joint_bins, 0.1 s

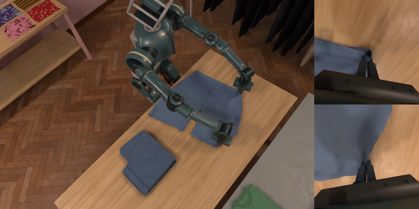R joints 81 25 -100 26 -82 78 92, 624 -355 816, -2 -1 -100, 100 -1 -2, 4. L joints 83 -11 -121 16 -63 75 -66, 617 42 815, 0 0 -100, 100 -3 0, 6. Torso joints 365. Base. Camera 644 -841 2135, -33 37 -87, 87 47 -12

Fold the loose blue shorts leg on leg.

131 134 128 139 127 128 133 0 135 137 127 151 127 123 138 17 128 128 128 128
